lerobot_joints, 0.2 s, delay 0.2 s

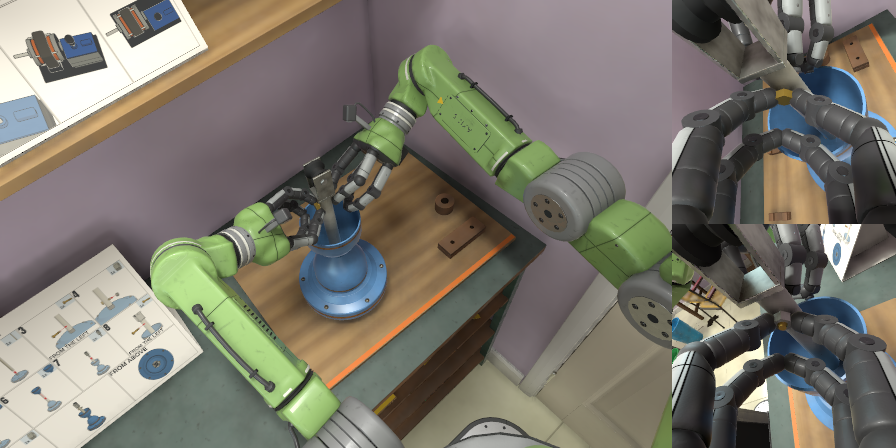R joints 6 6 80 15 116 -135 87, 547 -23 1158, -11 89 -44, 87 -13 -47, 9, tips 18 -13 146, 18 12 147, -18 6 144, -18 -6 144. L joints 7 -3 64 57 105 -123 32, 568 35 1158, 18 -86 -48, -84 12 -53, 6, tips 19 11 146, 18 -12 146, -18 -6 145, -18 3 145. Torso joints 804. Base. Camera 130 231 1786, 50 -28 -82, -63 -77 -12
{"right_j1.pos": 5.7, "right_j2.pos": 5.9, "right_j3.pos": 80.2, "right_j4.pos": 15.2, "right_j5.pos": 116.0, "right_j6.pos": -134.9, "right_j7.pos": 86.8, "right_grip.pos": 7, "right_thumb_x.pos": 18.0, "right_thumb_y.pos": -12.7, "right_thumb_z.pos": 146.1, "right_index_x.pos": 18.4, "right_index_y.pos": 12.3, "right_index_z.pos": 146.8, "right_middle_x.pos": -18.4, "right_middle_y.pos": 5.7, "right_middle_z.pos": 143.8, "right_ring_x.pos": -18.4, "right_ring_y.pos": -5.9, "right_ring_z.pos": 143.7, "left_j1.pos": 6.8, "left_j2.pos": -3.1, "left_j3.pos": 64.0, "left_j4.pos": 56.6, "left_j5.pos": 104.5, "left_j6.pos": -122.5, "left_j7.pos": 31.9, "left_grip.pos": 5, "left_thumb_x.pos": 18.9, "left_thumb_y.pos": 10.9, "left_thumb_z.pos": 145.7, "left_index_x.pos": 18.4, "left_index_y.pos": -11.6, "left_index_z.pos": 146.2, "left_middle_x.pos": -18.4, "left_middle_y.pos": -5.9, "left_middle_z.pos": 144.5, "left_ring_x.pos": -18.4, "left_ring_y.pos": 3.2, "left_ring_z.pos": 144.9, "t1.pos": 803.5, "forward.pos": 0.0, "left.pos": 0.0, "turn_left.pos": 0.0}

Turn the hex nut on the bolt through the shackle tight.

{"right_j1.pos": 5.6, "right_j2.pos": 5.8, "right_j3.pos": 80.1, "right_j4.pos": 15.4, "right_j5.pos": 115.9, "right_j6.pos": -134.8, "right_j7.pos": 86.5, "right_grip.pos": 11, "right_thumb_x.pos": 18.1, "right_thumb_y.pos": -15.4, "right_thumb_z.pos": 146.0, "right_index_x.pos": 18.4, "right_index_y.pos": 15.2, "right_index_z.pos": 146.8, "right_middle_x.pos": -18.4, "right_middle_y.pos": 8.7, "right_middle_z.pos": 144.1, "right_ring_x.pos": -18.4, "right_ring_y.pos": -8.9, "right_ring_z.pos": 144.0, "left_j1.pos": 6.7, "left_j2.pos": -2.9, "left_j3.pos": 63.8, "left_j4.pos": 56.5, "left_j5.pos": 104.4, "left_j6.pos": -122.3, "left_j7.pos": 31.9, "left_grip.pos": 0, "left_thumb_x.pos": 17.3, "left_thumb_y.pos": -17.3, "left_thumb_z.pos": 129.6, "left_index_x.pos": 19.4, "left_index_y.pos": 29.6, "left_index_z.pos": 116.9, "left_middle_x.pos": -18.4, "left_middle_y.pos": 30.2, "left_middle_z.pos": 117.7, "left_ring_x.pos": -18.4, "left_ring_y.pos": -33.8, "left_ring_z.pos": 115.9, "t1.pos": 803.6, "forward.pos": 0.1, "left.pos": 0.0, "turn_left.pos": 0.0}
